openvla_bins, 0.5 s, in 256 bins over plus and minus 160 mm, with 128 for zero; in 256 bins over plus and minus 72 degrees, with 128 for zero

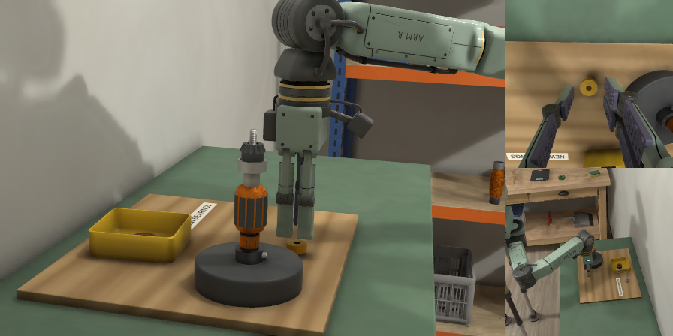R 59 63 902, -3 97 24, -22 23 -95, 40. Camera 1160, 3 -97 -24

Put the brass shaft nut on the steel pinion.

127 136 130 128 128 128 85
